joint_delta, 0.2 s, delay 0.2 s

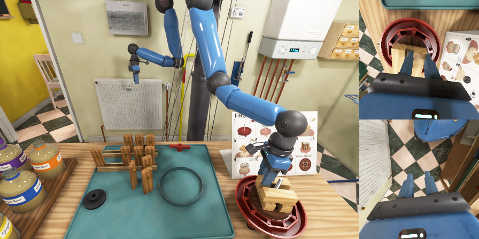R joints 14 -22 133 0 -111 -14, 284 -267 184, 0 0 -100, 0 100 0, 30. L joints 92 30 66 0 -96 57, 62 746 154, 0 -1 -100, -51 -86 0, 31. Torso joints 813. Base. Camera 507 968 617, -37 -76 -53, -91 41 5

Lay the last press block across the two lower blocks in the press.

L500501498500501500515 B500500500
